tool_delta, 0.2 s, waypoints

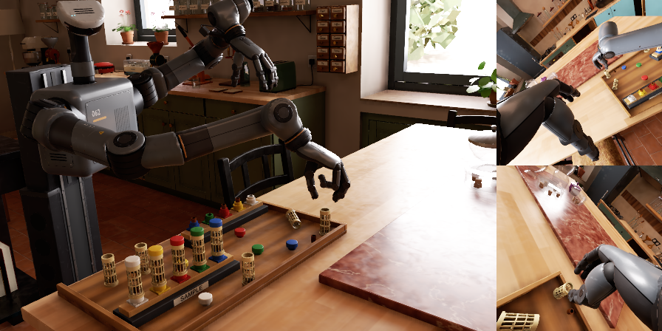R 165 434 1133, 0 100 0, 98 0 -20, 33, tips 17 22 124, 26 71 125, 6 71 125, -13 41 67. L -3 215 1462, 0 100 0, -80 0 59, 96, tips 17 13 122, 29 -106 123, 6 -107 125, -18 -107 121. Camera 549, -1 30 95, 100 4 0

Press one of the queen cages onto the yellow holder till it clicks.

R500500500500500500501t500500500i500500500m500500500r500500500 L500500500
